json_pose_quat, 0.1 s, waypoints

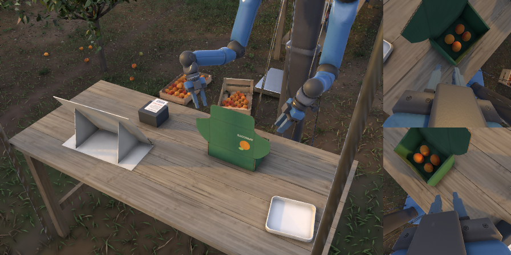R 532 -221 176, 20 47 -86, 84 -53 -9, 29. L 503 171 195, 22 -41 -89, -77 -63 10, 30. Base. Camera 1661 604 1120, -62 -49 -61, -60 80 -3
{"right": {"position": [0.532, -0.221, 0.176], "rotation": [0.164, -0.849, -0.458, -0.206], "gripper": 0.029}, "left": {"position": [0.503, 0.171, 0.195], "rotation": [0.143, 0.882, -0.407, 0.191], "gripper": 0.030}, "base": [0.000, 0.000, 0.000]}

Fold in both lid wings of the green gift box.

{"right": {"position": [0.549, -0.218, 0.184], "rotation": [0.176, -0.826, -0.494, -0.207]}, "left": {"position": [0.520, 0.184, 0.198], "rotation": [0.157, 0.860, -0.441, 0.203]}}
